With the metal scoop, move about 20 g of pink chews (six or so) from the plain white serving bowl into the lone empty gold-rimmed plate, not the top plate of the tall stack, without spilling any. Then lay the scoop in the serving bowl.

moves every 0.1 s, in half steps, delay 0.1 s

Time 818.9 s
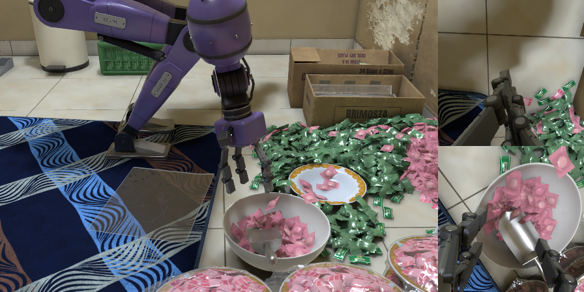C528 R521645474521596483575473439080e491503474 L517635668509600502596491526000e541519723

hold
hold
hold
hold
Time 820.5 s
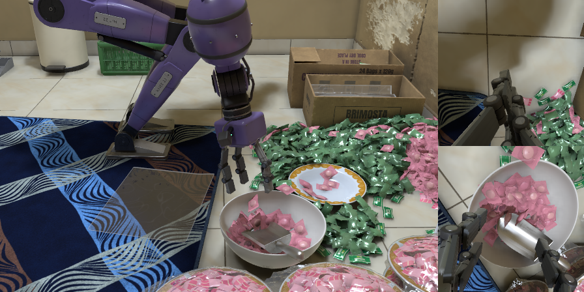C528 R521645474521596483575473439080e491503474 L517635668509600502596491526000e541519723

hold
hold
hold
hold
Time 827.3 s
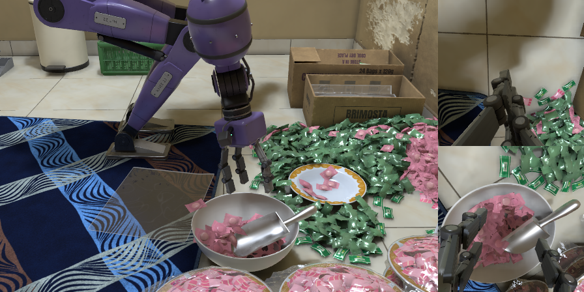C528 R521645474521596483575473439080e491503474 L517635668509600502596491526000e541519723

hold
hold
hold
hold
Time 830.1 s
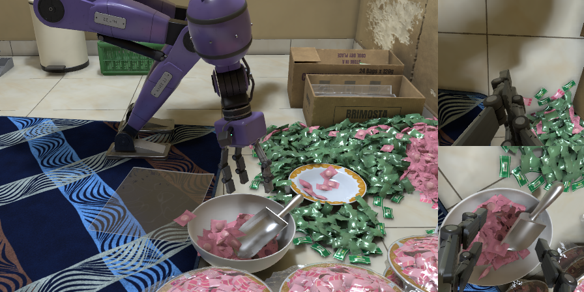C528 R521645474521596483575473439080e491503474 L517635668509600502596491526000e541519723

hold
hold
hold
hold
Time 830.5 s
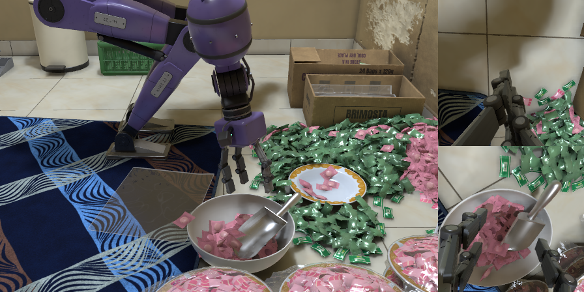C528 R521645474521596483575473439080e491503474 L517635668509600502596491526000e541519723

hold
hold
hold
hold
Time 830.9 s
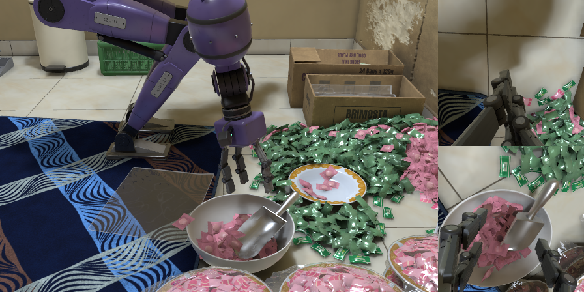C528 R521645474521596483575473439080e491503474 L517635668509600502596491526000e541519723

hold
hold
hold
hold
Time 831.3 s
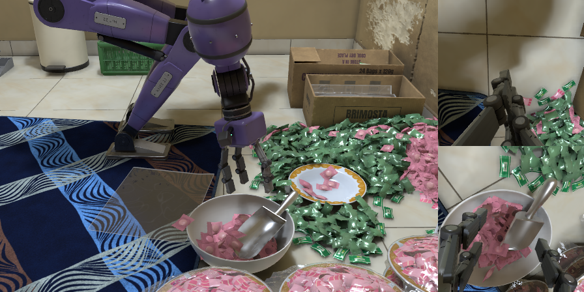C528 R521645474521596483575473439080e491503474 L517635668509600502596491526000e541519723

hold
hold
hold
hold
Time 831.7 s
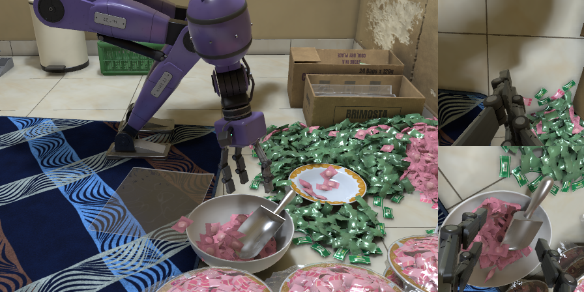C528 R521645474521596483575473439080e491503474 L517635668509600502596491526000e541519723

hold
hold
hold
hold
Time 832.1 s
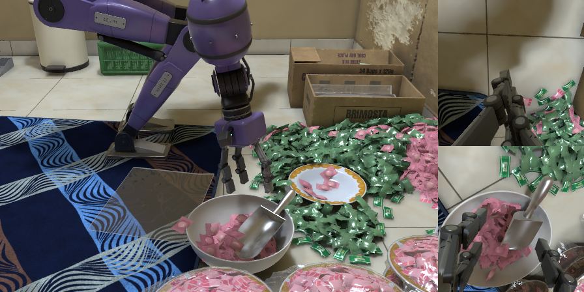C528 R521645474521596483575473439080e491503474 L517635668509600502596491526000e541519723

hold
hold
hold
hold
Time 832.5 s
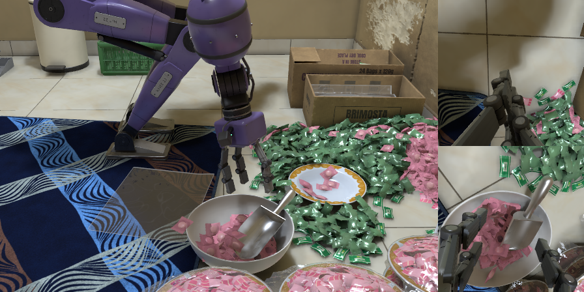C528 R521645474521596483575473439080e491503474 L517635668509600502596491526000e541519723

hold
hold
hold
hold
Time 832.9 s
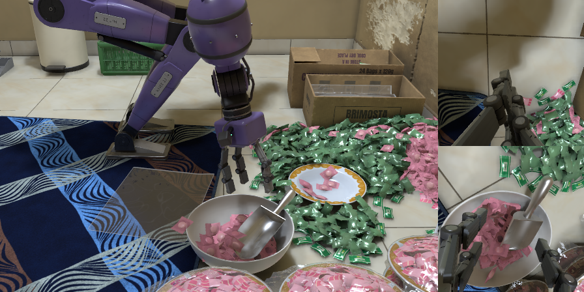C528 R521645474521596483575473439080e491503474 L517635668509600502596491526000e541519723

hold
hold
hold
hold
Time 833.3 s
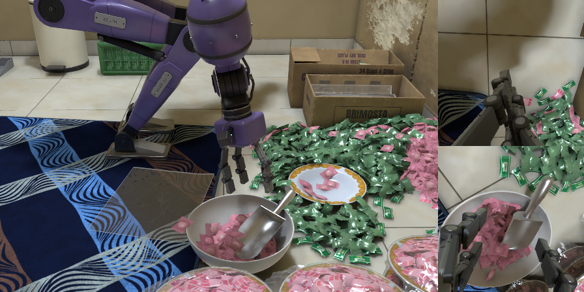C528 R521645474521596483575473439080e491503474 L517635668509600502596491526000e541519723

hold
hold
hold
hold
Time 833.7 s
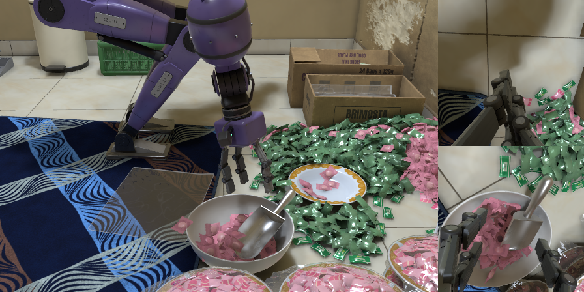C528 R521645474521596483575473439080e491503474 L517635668509600502596491526000e541519723

hold
hold
hold
hold
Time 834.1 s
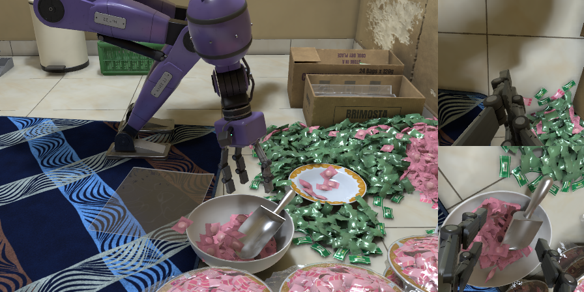C528 R521645474521596483575473439080e491503474 L517635668509600502596491526000e541519723

hold
hold
hold
hold
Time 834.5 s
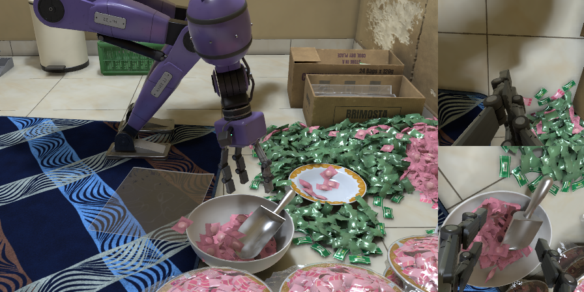C528 R521645474521596483575473439080e491503474 L517635668509600502596491526000e541519723

hold
hold
hold
hold
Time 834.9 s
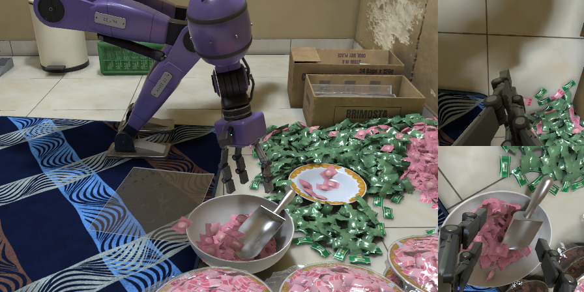C528 R521645474521596483575473439080e491503474 L517635668509600502596491526000e541519723

hold
hold
hold
hold
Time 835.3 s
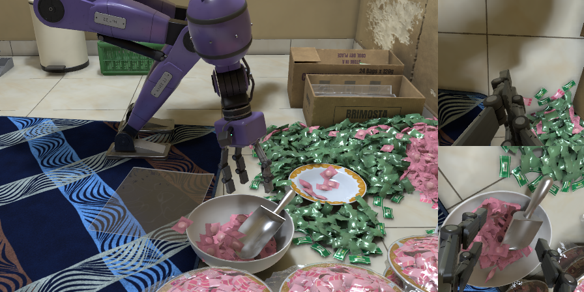C528 R521645474521596483575473439080e491503474 L517635668509600502596491526000e541519723

hold
hold
hold
hold
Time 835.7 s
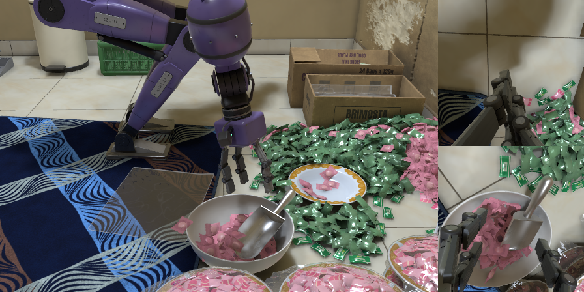C528 R521645474521596483575473439080e491503474 L517635668509600502596491526000e541519723

hold
hold
hold
hold
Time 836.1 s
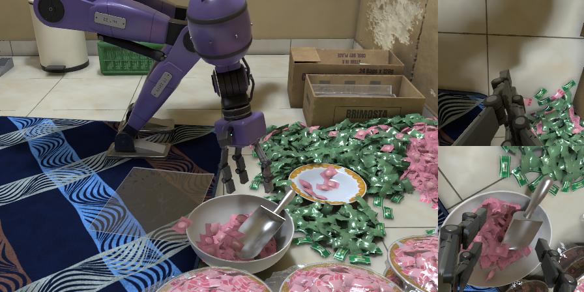C528 R521645474521596483575473439080e491503474 L517635668509600502596491526000e541519723

hold
hold
hold
hold
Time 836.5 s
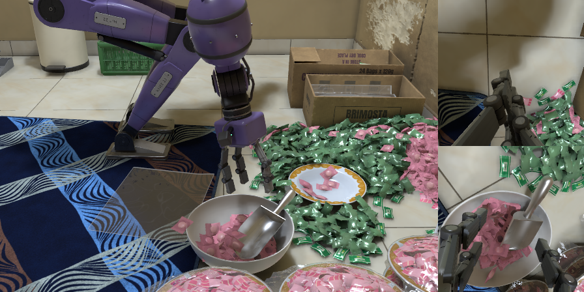C528 R521645474521596483575473439080e491503474 L517635668509600502596491526000e541519723

hold
R500502500e489502499
Re472508497
Re464512497
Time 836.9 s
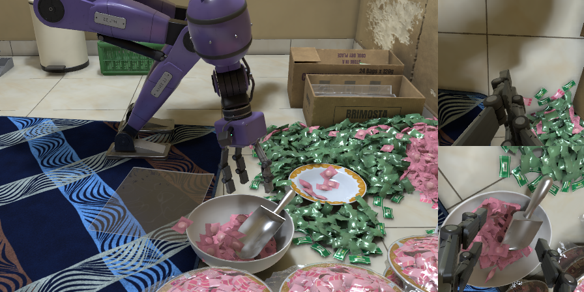C528 R521645474521596483575473439080e491504474 L517635668509600502596491526000e541519723

Re462510497
Re460510498
Re456512499
R502500499e457518501
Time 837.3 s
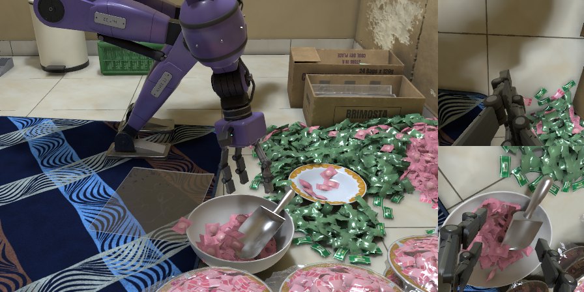C528 R521645474521596484575474439080e483506473 L517635668509600502596491526000e541519723

Re453516502
Re452522504
Re450526507
R500500500e447530510
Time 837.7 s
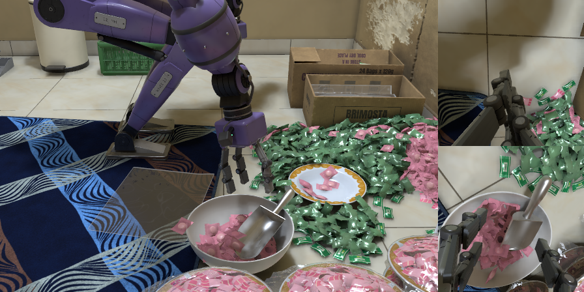C528 R521645474520597484575474439080e473509473 L517635668509600502596491526000e541519723

Re440532514
Re437538519
Re438540522
Re437548529
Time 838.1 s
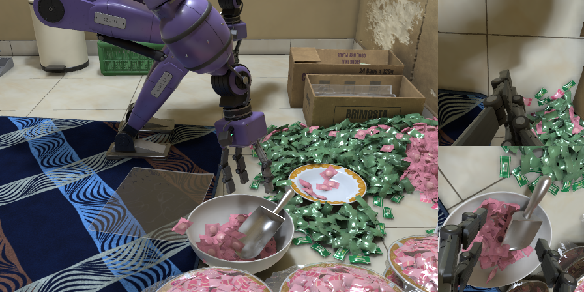C528 R521645474520597484575474439080e461516476 L517635668509600502596491526000e541519723

Re437552535
R500500500500500500490e436554541
R495500497502508499500e451542535
R489498497505520497500
